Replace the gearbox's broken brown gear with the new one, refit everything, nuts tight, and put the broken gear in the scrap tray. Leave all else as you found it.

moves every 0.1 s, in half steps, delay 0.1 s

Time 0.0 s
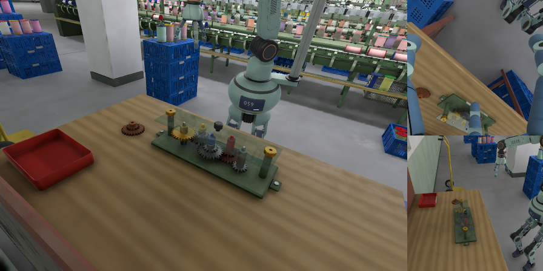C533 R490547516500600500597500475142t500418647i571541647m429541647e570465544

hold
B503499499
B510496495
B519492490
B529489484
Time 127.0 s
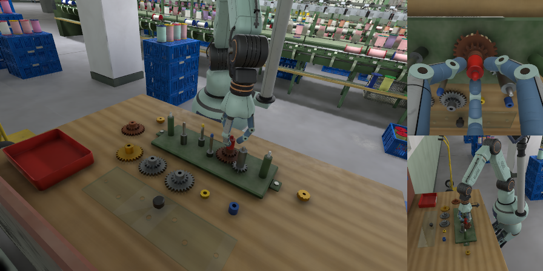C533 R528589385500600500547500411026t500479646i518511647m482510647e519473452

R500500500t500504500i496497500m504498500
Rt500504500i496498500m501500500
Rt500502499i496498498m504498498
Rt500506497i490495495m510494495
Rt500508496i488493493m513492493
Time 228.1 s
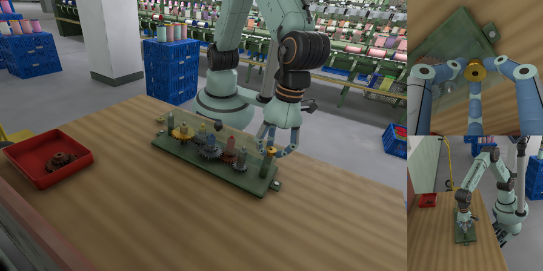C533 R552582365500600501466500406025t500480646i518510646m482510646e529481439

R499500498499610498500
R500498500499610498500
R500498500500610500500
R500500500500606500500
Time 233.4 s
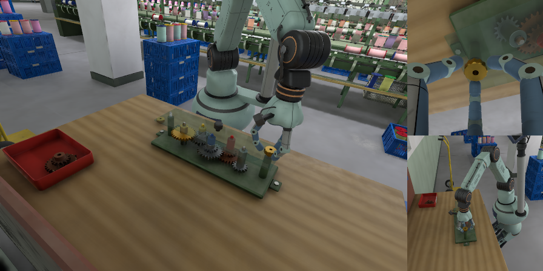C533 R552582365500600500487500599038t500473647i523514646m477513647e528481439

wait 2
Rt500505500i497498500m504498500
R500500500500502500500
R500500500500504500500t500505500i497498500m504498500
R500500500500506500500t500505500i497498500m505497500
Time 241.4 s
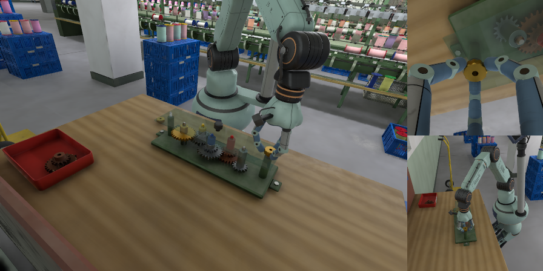C533 R552583365500600500491500600026t500479646i518511646m481511646e528481439

R500498500500558500500t500519490i475486484m526485483
R500498500500592500500t500521489i471485481m528483481
R500498500500606500500t500524486i468483477m531481477
R500498500500610500500t500528483i464481472m534479472
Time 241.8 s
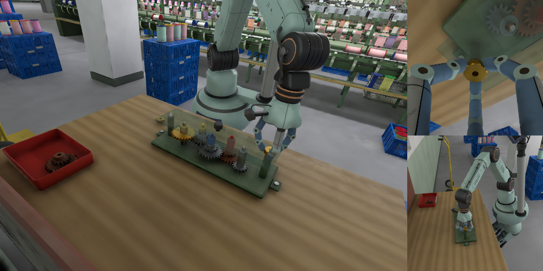C533 R552583365500600500541500591025t500480645i518510646m483511646e528481439

R500498500500612500500t500530481i461480468m537477468
R500498500500610500500t500531479i460479465m538476465
R500498500500610500500m537476466
R500498500500612500500
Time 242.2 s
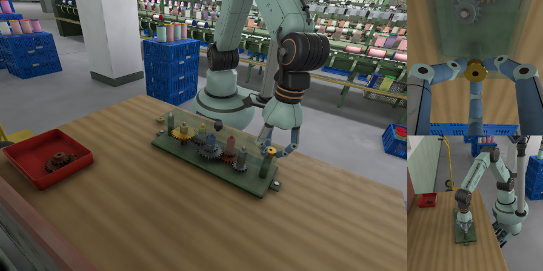C533 R552583365500600500595500531024t500480645i518509645m483511645e528481439

R500496500498610501500t500532479i459479464m538475465
R500496500498608501500
R500496500500610500500
R500496500499606498500
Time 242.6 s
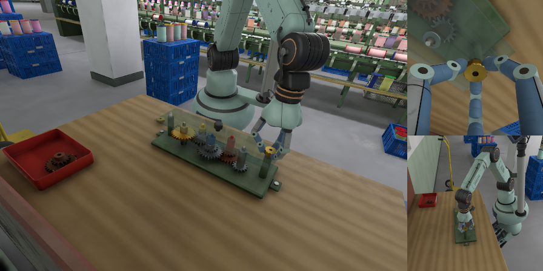C533 R552583365500600500587500451024t500481645i518509645m483511645e528481439

R500496500500590500500
R502496499500570500500
R500496497500562500500t500530481i460481467m536476468
R499496498500560500500t500525485i466484475m531479475
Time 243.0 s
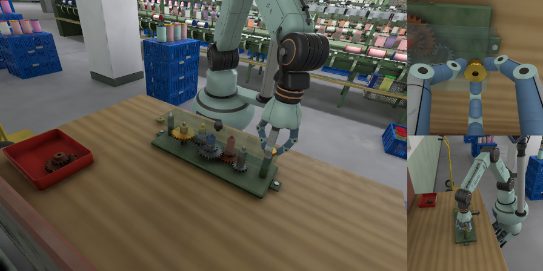C533 R552583365500600500540500408024t500480645i518509645m483510645e528481439

R499496498498560501500t500527484i463483472m533478472
R499496498498558501500t500530481i460481467m536476467
R500496500500560500500t500533478i459480463m538475464
R499498498500558500500
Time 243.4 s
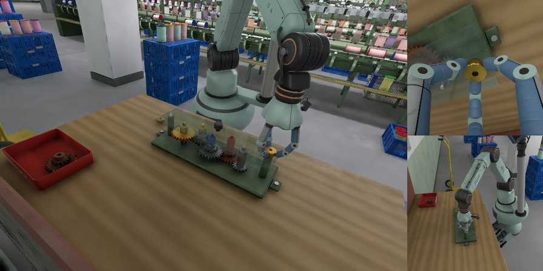C533 R552583365500600500497500400024t500480645i518510645m483510645e529481439

R499496498500560500500
R499496498500560500500i459480464
R499496498500560500500
R499496498498560501500
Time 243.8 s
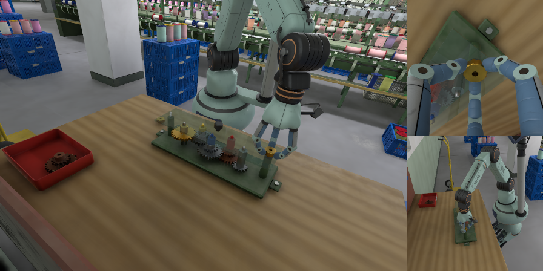C533 R552583365500600501453501412024t500480645i517510645m483510645e529481439

R499496498498560501500
R499496498499560498500
R499496498499560498500
R499496498500560500500
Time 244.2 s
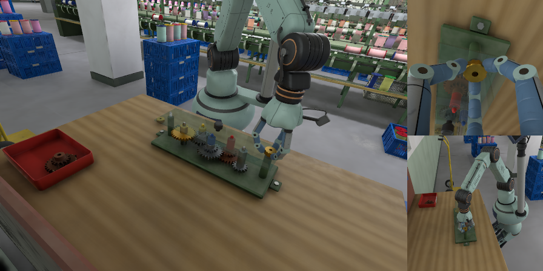C533 R552583365500600500419500441024t500480645i517510645m482510645e528481439

R499496498500560500500
R499496498500560500500
R500496500498560501500
R500496500498558501500
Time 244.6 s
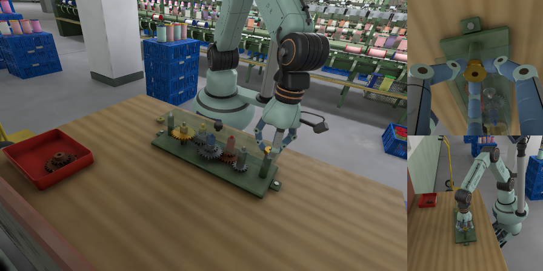C533 R552583365500600500401500483024t500480645i517510645m482510645e529481439

R500496500500558500500t500530481i462480468m538477467
R499496498500562500500i460482467m537475466
R500500500500498500500t500532479i457483464m536472464
Ri456486465m534469465
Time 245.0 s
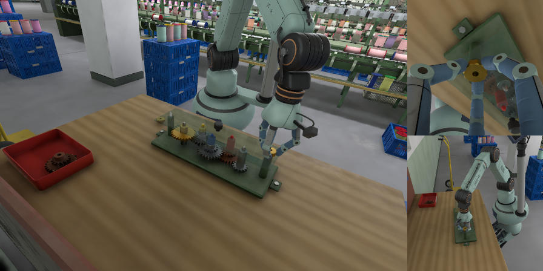C533 R552583365500600500402500521024t500481645i520506645m486514645e529481439

Ri456485464m534469464
hold
hold
R500500500500512500500
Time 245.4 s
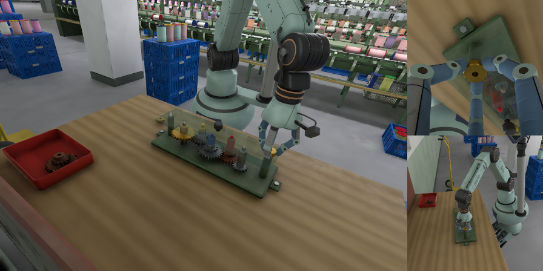C533 R552583365500600500400500509024t500480645i518508645m484512645e529481439

R500500500500526500500i457485465
R500500500500530500500
R500500500500526500500
R500500500500516500500i455488465m533467464
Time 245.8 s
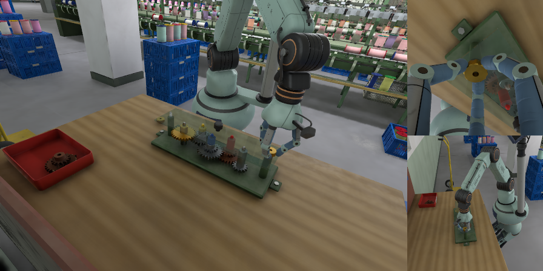C533 R552583365500600500404500526024t500481645i520506645m486515645e529481439

hold
Rt501531480i455490466m531465464
hold
R498498501500504500500t501531480i456492467m531464465
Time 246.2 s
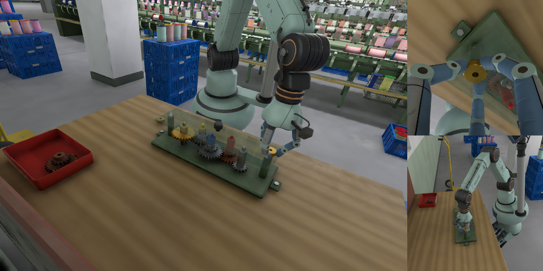C533 R552583365500600500404500529024t500480645i518505645m485515645e529481439

R500498503500510500500
R500500503500518500500t501531480i456493468m531463464
R501500504500520500500
R501498504500518500500t501531480i457496469m530462464
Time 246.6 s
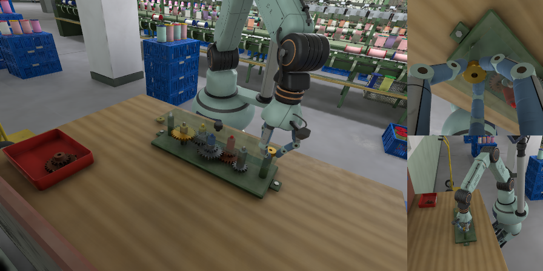C533 R552583365500600500407500538023t500480645i517504644m485515645e528481439

Rt501530480i458497470
R501500504500506500500t501530481i458498471m528461465
Rt501530481i458499471m528460465
Rt501530481
Rt501524487i465498479m526466472
Rt500508496i489497495m511489494
Rt500499500i501500500m499500500
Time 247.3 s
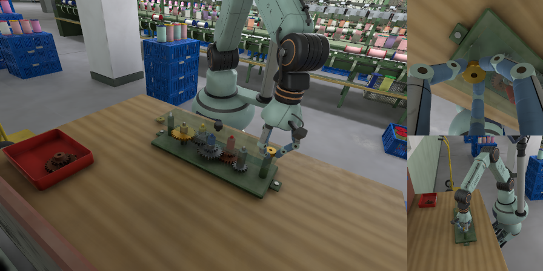C533 R551583365500600500409500541024t500480645i517504645m485516645e528481439

R504502505t500497500i502502500m497501500
R503498503t500496500i503504500m495501500
R501480502t500488501i510510501m488503501
R498458504500498500500i511511501m488501501
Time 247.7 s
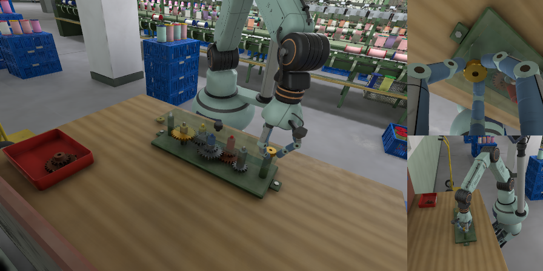C533 R552581365500600500409500542035t500474645i523508645m480518646e528481440

R485440513500484500500t500493501i508511501m491500501
R467432526500470500500i502505500
R446442544500458500500i499502500m499499500
R431456558500450500500m499499500
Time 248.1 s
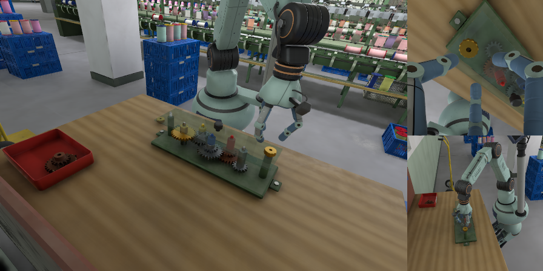C533 R545569371500600500403500523051t500467646i530517646m472517647e524474449

R420468564501442502500
R417478567501436502500
R417488567501430502500
R416492568501424502500
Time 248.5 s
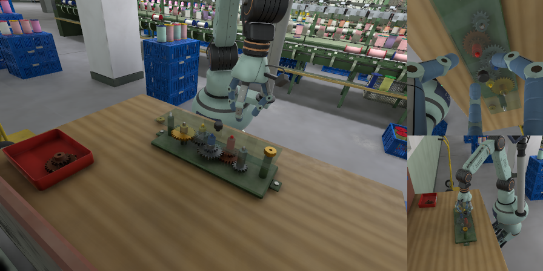C533 R527563385500600499403500475051t500467646i529517646m471517647e517467465

R419496568503424500500
R417500569503420500500
R416506568501418502500
R417510567501418502500
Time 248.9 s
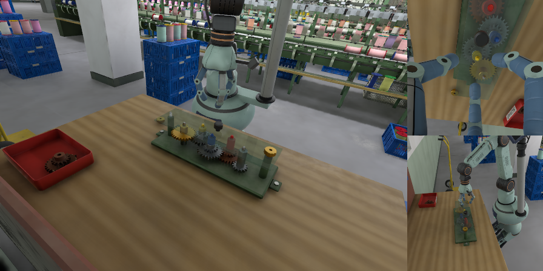C533 R509563401501600499434500425051t500467646i529517646m471517647e515464479

R417516567501416502500
R419520565501418502500
R417526567501418502500
R419530565501420502500
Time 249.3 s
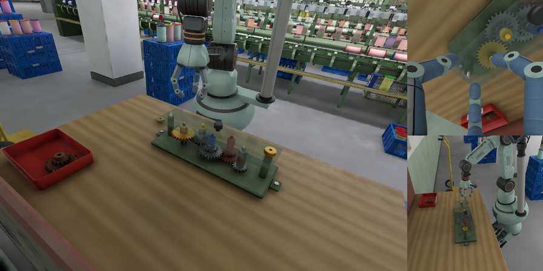C533 R492567415501600499490499400051t500467646i529517646m471517647e517462487

R420540564501422502500
R424546561503426503500
R429558559501430502500
R435568554501436502500
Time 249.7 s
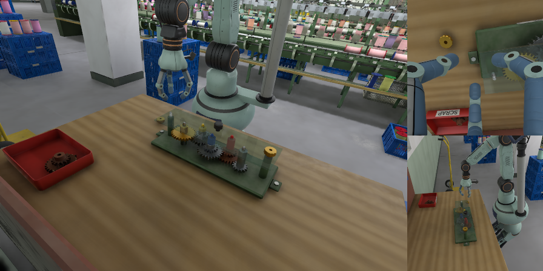C533 R475577429501600500545499411051t500467646i529517646m471517647e517463484

R445576543500444503500
R457580532500452503500
R473574521501462502500
R486564512501474502500
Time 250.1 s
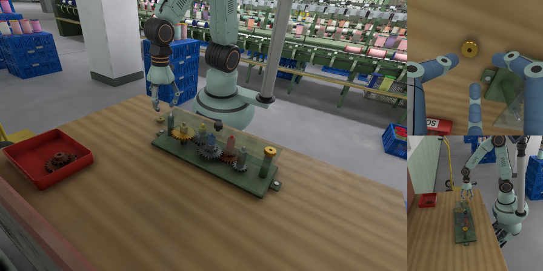C533 R466594437501600500574499433051t500467646i529517646m471517647e508466475

R494544505501486502500
R497526503500494503500
R498514501
R500506500500498500500
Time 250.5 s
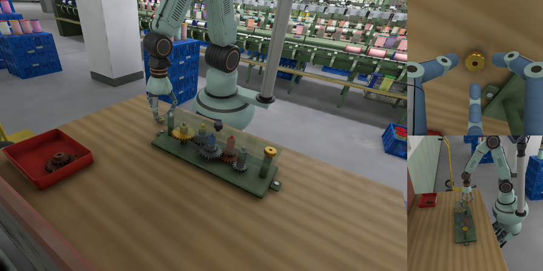C533 R465601437500600500579500438051t500467646i529517646m471517647e503468471

hold
hold
R500508500t500504500i497498500m505497500
R500516500
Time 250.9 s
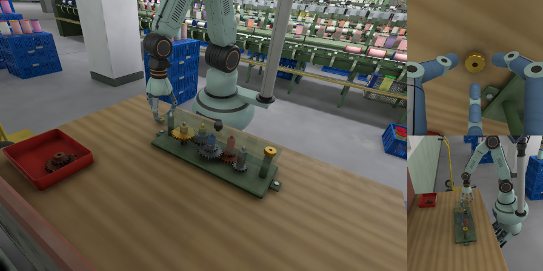C533 R465601437500600500579500439050t500468646i529517646m472516647e503468470

R500520500t500504500i496498500
R500520500t500504501i497498501m505497500
R500518500t500504501i497498501m505497500
R500510500t500505500i496498500
